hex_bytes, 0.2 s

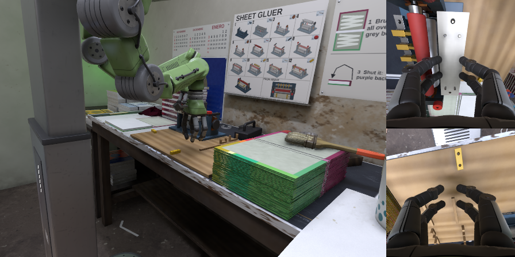R 15 257 883, 1 100 0, -54 0 84, 23, tips 18 -20 147, 18 19 147, -18 19 146, -18 -19 146. L -10 202 1161, 1 100 1, -75 1 -66, 32, tips 18 24 146, 18 -25 147, -18 -25 147, -18 26 146. Base. Camera 1185, 1 25 97, 100 -5 0

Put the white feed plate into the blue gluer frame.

97A8E08C48137FF681D1780080080080080080080080080080080080080680480A800800800DC9800800800800800800800800800800800800800800800
